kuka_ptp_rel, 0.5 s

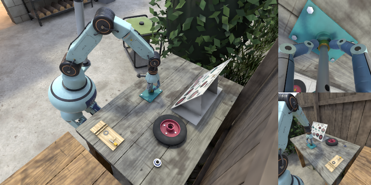R joints -17 26 103 -4 43 -56, 454 146 902, 1 0 -100, 23 97 0, 25, tips 0 -22 145, 17 9 145, -18 10 145. Torso joints 251. Base. Camera 626 -674 1769, -20 64 -74, 95 32 2

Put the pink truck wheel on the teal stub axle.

PTP_REL {A1 -0.08, A2 -1.54, A3 -0.34, A4 0.13, A5 1.86, A6 -0.10}
GRIP(31.5)
SET_thumb({thumb_x 0.0, thumb_y -1.9, thumb_z 1.0})
SET_index({index_x 3.3, index_y 2.5, index_z 1.0})
SET_middle({middle_x -3.3, middle_y 2.2, middle_z 1.3})
